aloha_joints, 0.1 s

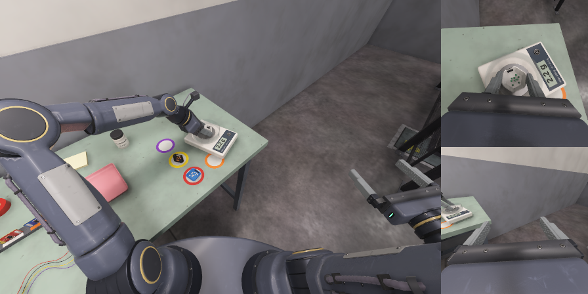R joints 80 -21 -4 136 79 84 36, 291 -384 202, 98 15 -15, 18 -97 16, 110. L joints 19 34 34 96 -15 33 138, 558 85 61, 34 -52 -78, -83 -56 1, 52. Torso joints 419. Camera 48 3 577, 63 2 -78, 4 -100 0
[0.331, 0.597, 0.596, 1.671, -0.256, 0.583, 2.409, 0.47, 1.400, -0.360, -0.073, 2.368, 1.371, 1.469, 0.629, 1.00, 0.419]

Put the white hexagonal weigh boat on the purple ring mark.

[0.331, 0.595, 0.597, 1.672, -0.255, 0.583, 2.409, 0.45, 1.400, -0.360, -0.073, 2.368, 1.371, 1.469, 0.629, 1.00, 0.419]
